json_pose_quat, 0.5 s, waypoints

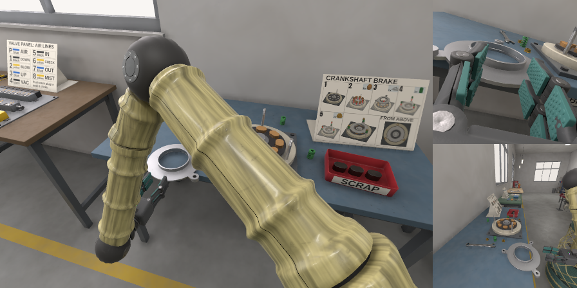R 671 41 39, 84 -55 1, -55 -84 -1, 50. Base. Camera 133 -24 608, 75 -22 -62, -28 -96 0
{"arm": {"position": [0.671, 0.041, 0.039], "rotation": [0.198, 0.672, -0.204, 0.683], "gripper": 0.050}, "base": [0.000, 0.000, 0.000]}

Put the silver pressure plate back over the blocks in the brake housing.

{"arm": {"position": [0.684, 0.037, 0.002], "rotation": [0.196, 0.678, -0.194, 0.681]}}
